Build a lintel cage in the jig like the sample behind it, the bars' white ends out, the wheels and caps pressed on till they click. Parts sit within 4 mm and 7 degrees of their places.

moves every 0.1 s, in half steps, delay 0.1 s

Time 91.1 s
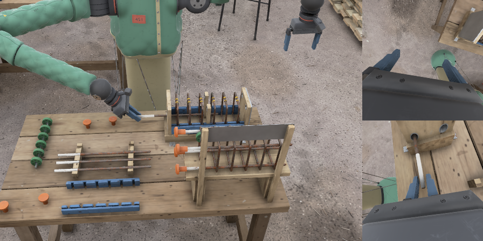C543 R456775555567574505507500400019e306687583 L623707590500600500401500487110e647666714

hold
R496498502500500500481
hold
hold
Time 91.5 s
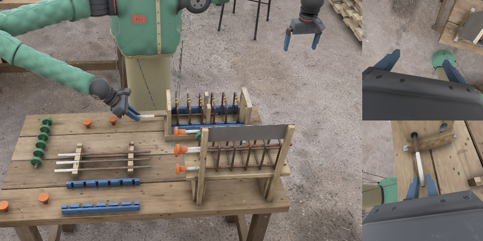C543 R456775555567574505507500400011e306687584 L623707590500600500401500487110e647665714

hold
R508496502
R526496503
R548496505e549490459
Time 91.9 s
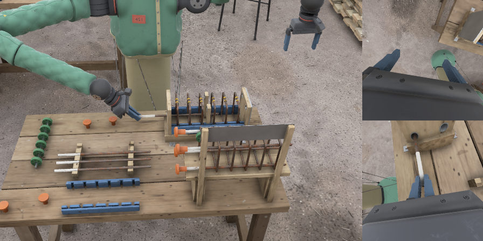C543 R457775555566575505508500400009e307687583 L623707590500600500401500487110e647665714

R566496507e565484449
R574496507e571488447
R572496507e571492451
R562496507e563494459
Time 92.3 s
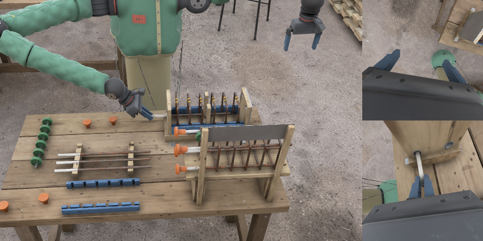C543 R472775556566575505508500400009e320683573 L623708590500600500401500487110e647665714

R550496505e555498467
R534496503e538502477
R522496504
R512496502
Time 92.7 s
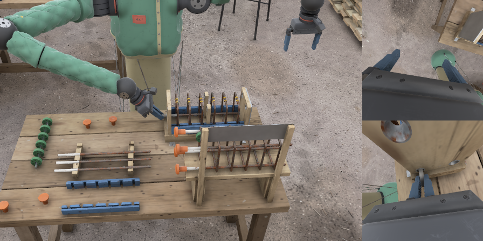C543 R482775557566575506508501400009e331680567 L623708590500600500401500487110e647665714

R506496502
hold
hold
hold
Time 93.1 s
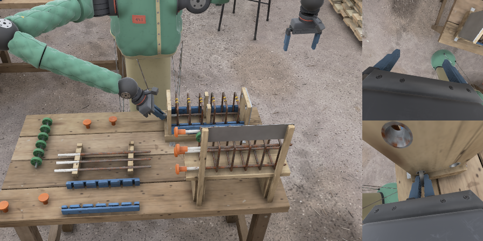C543 R483775557566575506508501400009e333680566 L623707590500600500401500487110e647665714

R500498502500500500500
hold
hold
hold
R500498502500500500517
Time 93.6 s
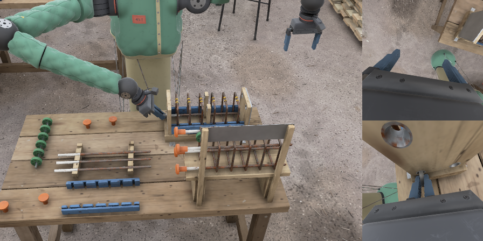C543 R483775557566575506508501400009e333680566 L623707590500600500401500487110e647666714

hold
hold
hold
R494494502498500498500
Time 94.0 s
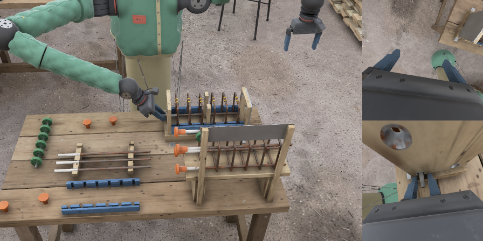C543 R483775557566575506508501400026e333680565 L623708590500600500401500487110e647665714

R486484500
R472476497500500498504
R452470489500500498500
R436470477
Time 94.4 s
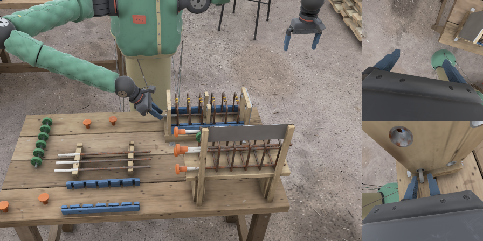C543 R479772556567574505508500400030e329680568 L623707590500600500401500487110e647665714

R427472461e439522539
R423480452e441526539
R421484442e443534539
R421490438e453534535
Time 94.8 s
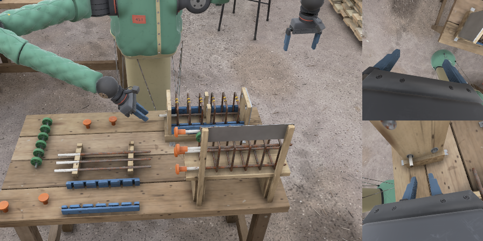C543 R463767547567574505508500400030e314684578 L623707590500600500401500487110e647665714

R421492438e459532533
R421490438e463528531
R421490438e469524527
R423492437498500498500e478520520
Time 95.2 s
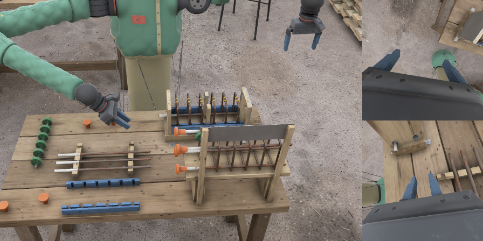C543 R446765533567574505508500400030e303690587 L623707590500600500401500487110e647666714

R421492434
R423494438
R421494438
R423500444
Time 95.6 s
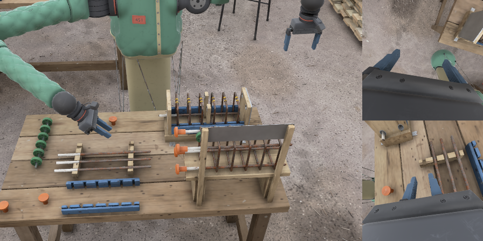C543 R429764518568573505508499400030e296694593 L623707590500600500401500487110e647666714

R429506451e496510504
R435514463500502500500
R445518475
R456522485
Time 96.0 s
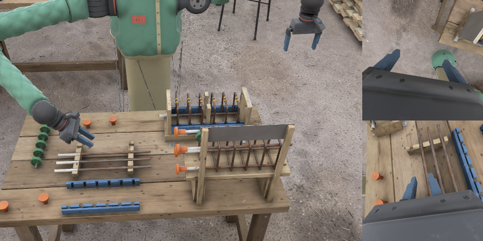C543 R414766508568573505507500400030e293697596 L623707590500600500401500487110e647666714

R470516493
R482510498
R490504498
R496500500
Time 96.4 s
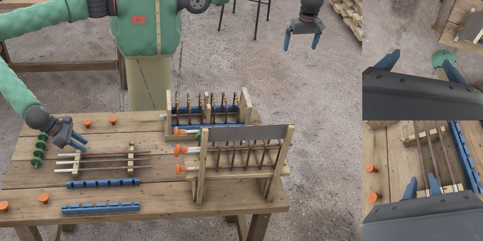C543 R408770506568573505507500400030e292699598 L623707590500600500401500487110e647666714

hold
R498498502
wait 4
R496496502
hold
hold
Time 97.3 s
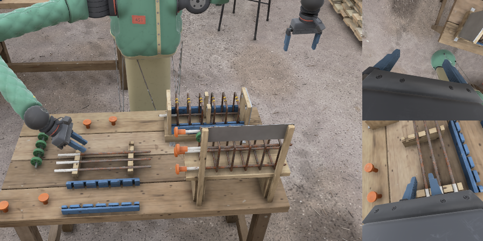C543 R408770506568574505507499400030e292699598 L623707590500600500401500487110e647666714

hold
R502508502
R504518502
R506526500
R506530500e518508480
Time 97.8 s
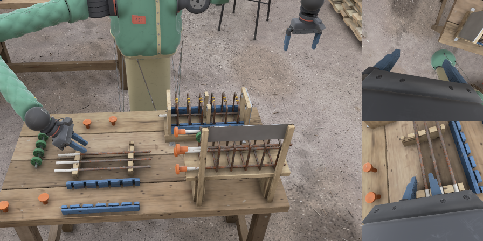C543 R409772506568574505507499400030e292700597 L623707590500600500401500487110e647666714

R508532502500498502500
R508530502
R506526502
R504516502
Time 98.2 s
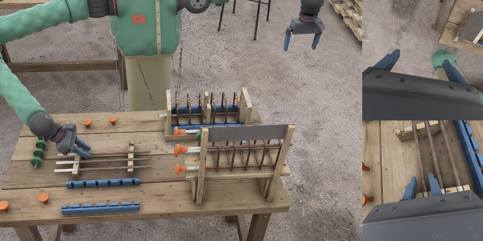C543 R411780506567574505508500400030e294702595 L623707590500600500401500487110e647666714

hold
R498502502
R498500500500500500470
R498498500
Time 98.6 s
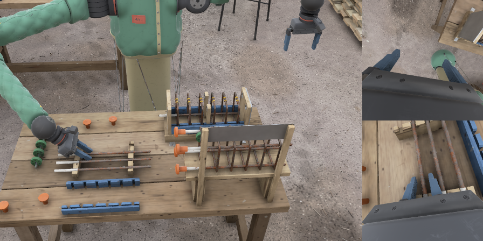C543 R411782506567574505508500400030e295703594 L623707590500600500401500487110e647666714

hold
hold
hold
hold
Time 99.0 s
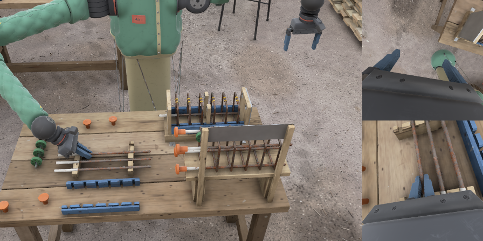C543 R411782506567574505508500400009e295703594 L623707590500600500401500487110e647666714

R498496502
R498484502
R498472504
R500460512
R503456526
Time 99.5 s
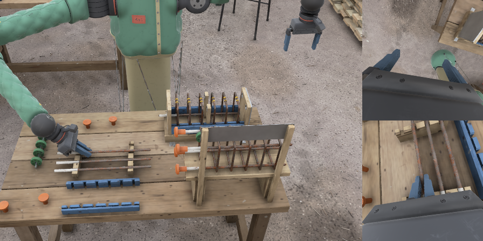C543 R411779506566575505508500400009e295702594 L623707590500600500401500487110e647666714

R509462546
R513474562e486486518
R515486574
R520490580
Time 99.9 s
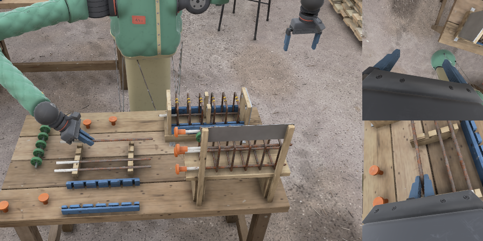C543 R414773517566575505508499400009e291698599 L623708590500600500401500487110e647666714

R523496572
R525504556
R527508537
R528510523
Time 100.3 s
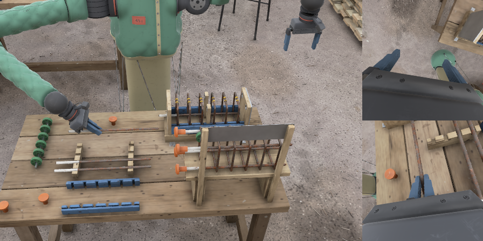C543 R419773530566575505508500400009e287698604 L623707590500600500401500487110e647666714

R522506514
R514502508e514496482
R506500504
R502498504
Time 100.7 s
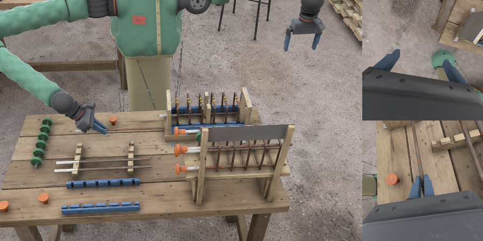C543 R424775533566575505508500400009e289698601 L623707590500600500401500487110e647666714

hold
hold
R498496500
hold
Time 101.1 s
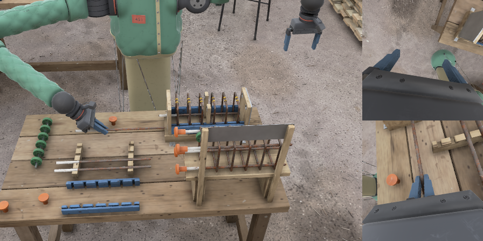C543 R424775533566575505508500400009e289697601 L623707590500600500401500487110e647666714

hold
R504496502
R512496502500502498500
R522496504
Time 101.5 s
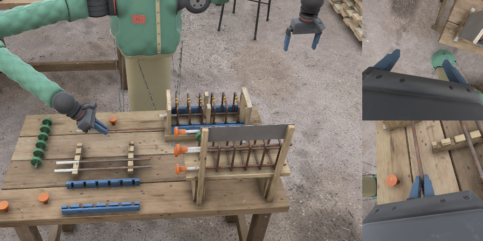C543 R425775533567574505508500400009e290697600 L623707590500600500401500487110e647666714

R530494503
R542494505
R556496507
R570496507e551490445
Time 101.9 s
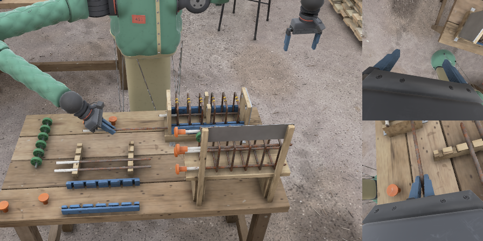C543 R434775533567574505507500400009e293697596 L623707590500600500401500487110e647666714

R578496506
R586496508
R586496510
R584496508
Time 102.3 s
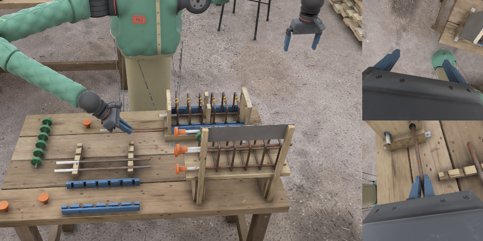C543 R452775535567574505508500400010e305694584 L623708590500600500401500487110e647666714

R576494508e569488447
R572494509
R572494507
R570496507
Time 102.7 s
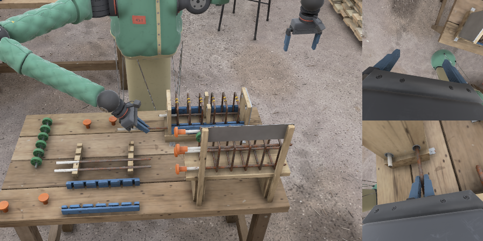C543 R469775536566575505508500400009e319690573 L623707590500600500401500487110e647666714

R564496505
R550496505
R530494503e538498479
R514494502
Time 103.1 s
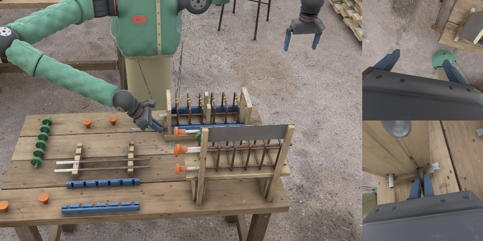C543 R482775537566575505508500400009e331688566 L623708590500600500401500487110e647666714

R506496500500500498510
R500496500
hold
R496498502500502500500
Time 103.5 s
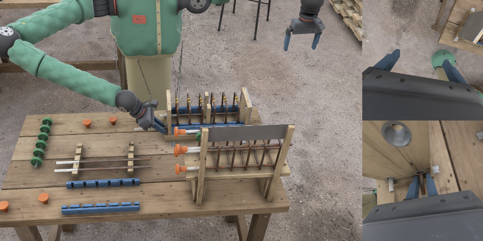C543 R484775537567574505508500400019e333687564 L623707590500600500401500487110e647665714

R494498504
R480496502
R462496499
R438498497
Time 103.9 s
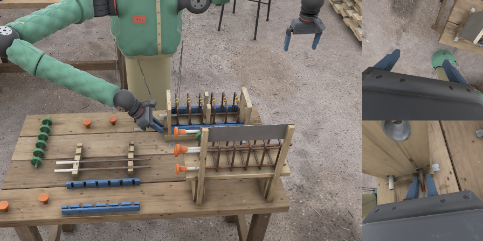C543 R481775537567574505507500400019e332687565 L623708590500600500401500487110e647666714

R420498496
R414498496e439524539
R422498498e447518537
R442498499e465516527
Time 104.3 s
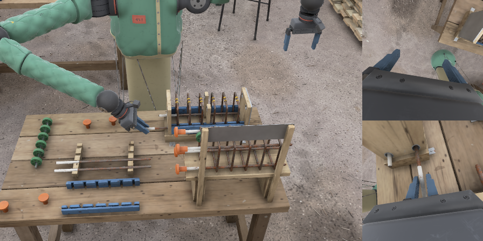C543 R465775536567574505507500400019e318691574 L623707590500600500401500487110e647665714

R460500499e478516516
R480498498e490510506
R490498500e498506500
Re504506496
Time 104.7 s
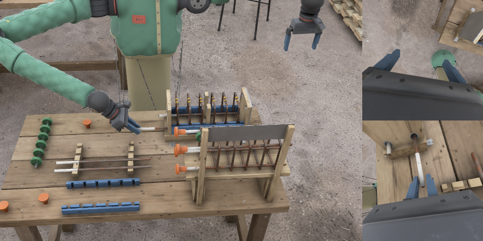C543 R458775535567574505507500400019e311692579 L623707590500600500401500487110e647666714

hold
R498496502500500500481
hold
hold
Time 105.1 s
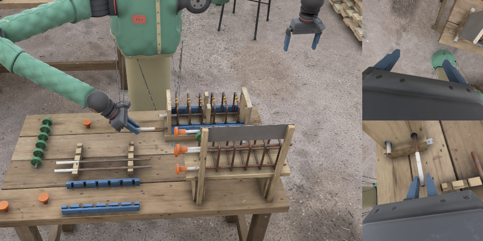C543 R457775535567574505507500400009e310692579 L623707590500600500401500487110e647666714

hold
R502498500
R516498502
R534498503
R556498505
